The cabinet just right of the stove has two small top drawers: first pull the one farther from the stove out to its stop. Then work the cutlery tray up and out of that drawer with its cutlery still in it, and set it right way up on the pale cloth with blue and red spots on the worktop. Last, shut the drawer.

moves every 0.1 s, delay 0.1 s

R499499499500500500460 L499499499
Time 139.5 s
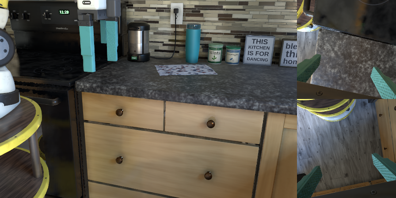C519 R474533419500600500528500596110e393440394 L446543559500600500528500596110e393438499

R504505504503502499460
R512513513507505499460
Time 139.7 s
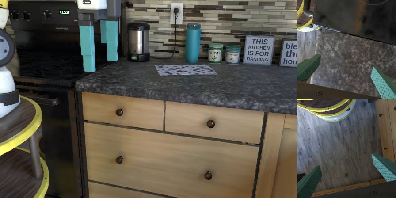C519 R475534420500600502529498596110e394441394 L446543559500600500528500596110e393438499

R519521521511509499500
R525526527514511498500
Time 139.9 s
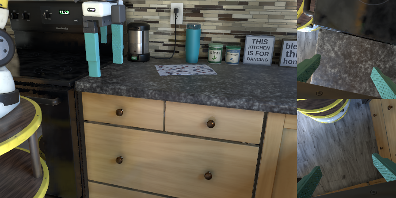C519 R479539424501600509535491593089e398443394 L446543559500600500528500596110e393438499

R528528530516512497471
R529529531516513497500
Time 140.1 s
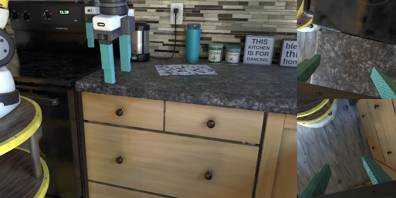C519 R486545431504598520543480588060e404446394 L446543559500600500528500596110e393438499

R530529531517513497500
R530528531517513496500
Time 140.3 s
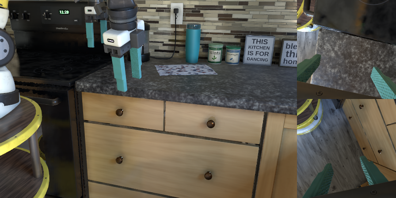C519 R492552438508595531551469580060e411450394 L446543559500600500528500596110e393438499

R531528531517513496500
R531528531517513497500
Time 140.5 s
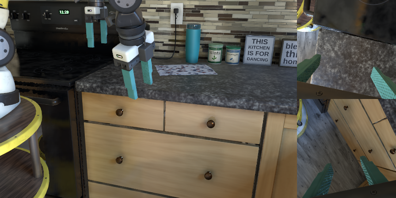C519 R499558445513590541558459571060e417454393 L446543559500600500528500596110e393438499

R531528530517513497500
R531527530517513497500
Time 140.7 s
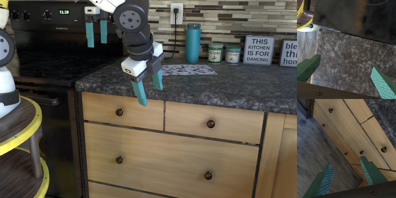C519 R506565452519584551564450559060e423460391 L446543559500600500528500596110e393438499

R531527530517513497500
R531527530516513496500
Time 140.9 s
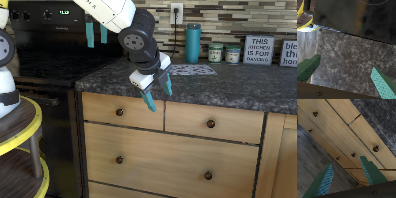C519 R513571458525577558568443546060e430468388 L446543559500600500528500596110e393438499

R531527530516513496500
R531527529517513497500
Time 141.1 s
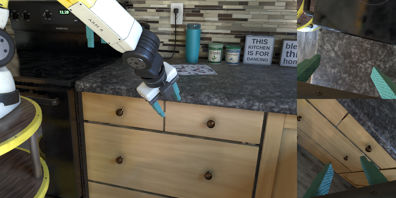C519 R520578465533570564570437533060e437478384 L446543559500600500528500596110e393438499

R532526528517513497500
R531526528517513496500
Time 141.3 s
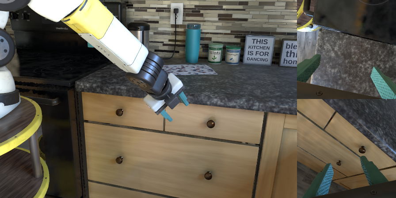C519 R528584472540561568572433518060e444492379 L446543559500600500528500596110e393438499

R531525528517513496500
R531523526517513497500
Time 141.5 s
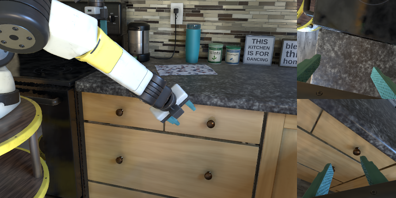C519 R534590478548552571571430503060e449512373 L446543559500600500528500596110e392438499

R527520522514511497500 L498499500
R522516516511510497500
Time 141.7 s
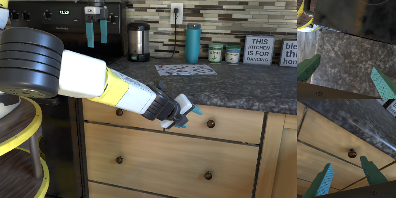C519 R542596484556542572570429487060e451531372 L446543559500600500528500596110e392438499

R513510510508507498500
R505504503
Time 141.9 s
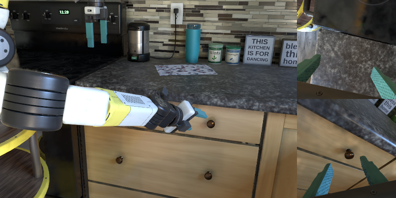C519 R544598486559539571569430482060e451543373 L446543559500600500528500596110e392438499

hold
L499499499
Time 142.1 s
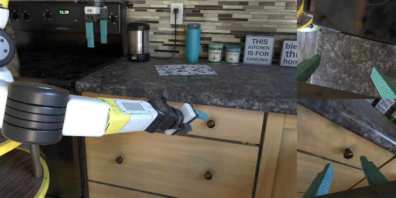C519 R544598486559538571568430481060e450544373 L446543559500600500528500596110e392438499

R499498500
hold
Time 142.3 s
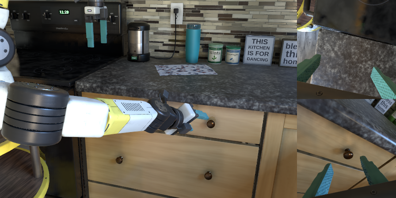C519 R545598486559538571568429481060e450545373 L446543559500600500528500596110e392438499

hold
R498497499
hold
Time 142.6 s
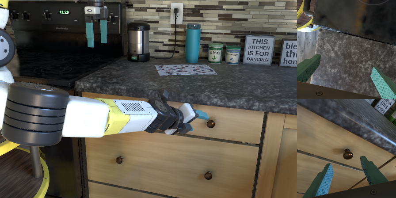C519 R544598486559538571568429481060e450545373 L446543559500600500528500596110e393438499

hold
R500500501
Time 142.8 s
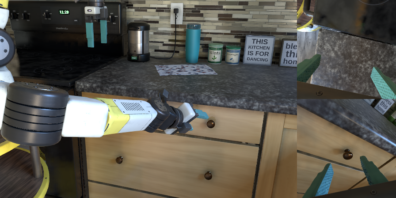C519 R544598486559538571568429481060e450545373 L446543559500600500528500596110e393438499

R509505510
R519511520
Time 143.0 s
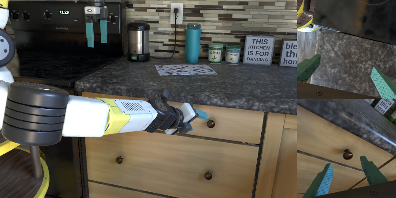C519 R546599488559538571568429481060e451545376 L446543559500600500528500596110e392438499

R523513525
R522512523
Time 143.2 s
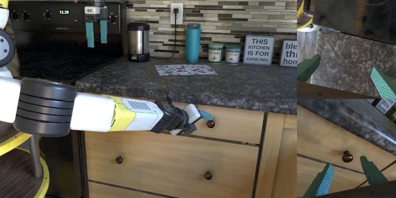C519 R552602493559538571568429481060e453545387 L446543559500600500528500596110e393438499

R517509519 L498499499
R513507514
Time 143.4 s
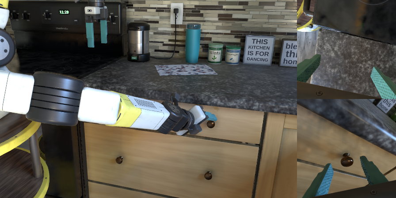C519 R557605499559538571568430481060e453545396 L446543559500600500528500596110e392438499

R510505511
R507503509
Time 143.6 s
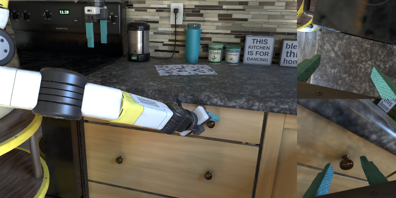C519 R559606501559538571568429481060e453546403 L446543559500600500528500596110e392438499

R503501505
hold
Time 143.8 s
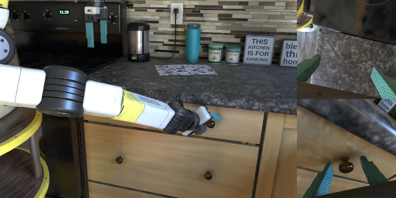C519 R560606502559538571568429481060e453546407 L446543559500600500528500596110e392438499

hold
R498499499500501499460
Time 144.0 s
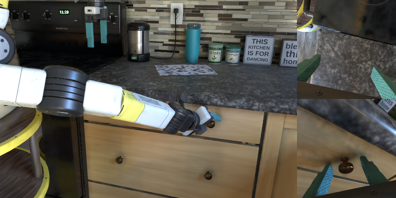C519 R560606502559538571568429481060e453546407 L446543559500600500528500596110e392438499

R498499499500500499460
R498499499500500500460
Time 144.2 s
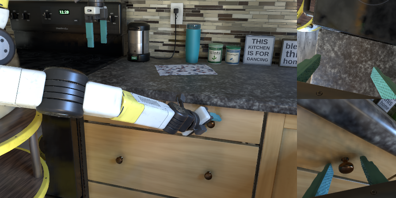C519 R560607502560537571568429481060e453547406 L446543559500600500528500596110e392438499

hold
R498498500500500500460
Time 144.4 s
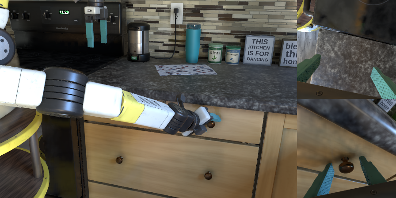C519 R560607502560538571568429480035e453547406 L446543559500600500528500596110e392438499

R499498499500500500465
hold
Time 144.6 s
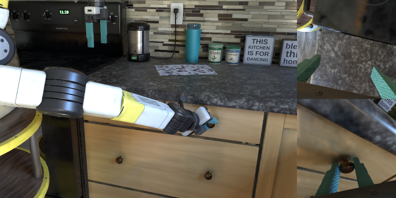C519 R560607502560538571568429481031e453547406 L446543559500600500528500596110e392438499

hold
hold
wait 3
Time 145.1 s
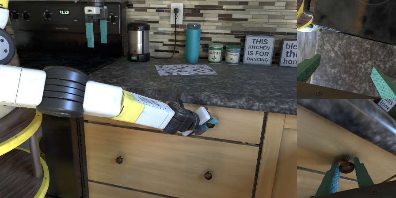C519 R560607502559538571568429481031e453546406 L446543559500600500528500596110e392438499

R498498494
R495498486
R492498473
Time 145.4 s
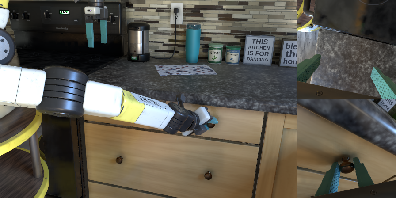C519 R559607500559538571568429481031e453546403 L446543559500600500528500596110e392438499

R488498461
R486498452
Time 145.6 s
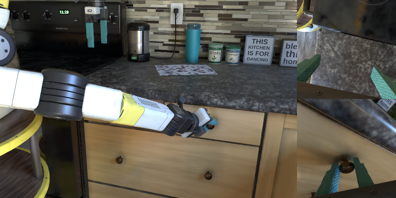C519 R557607493560538571568429481031e453547393 L446543559500600500528500596110e392438499

R485498449
R485498448
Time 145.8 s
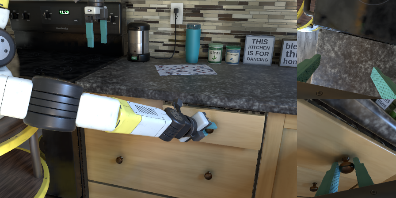C519 R555607485560538571568429481031e452547380 L446543559500600500528500596110e392438499

R485498448
R485498447
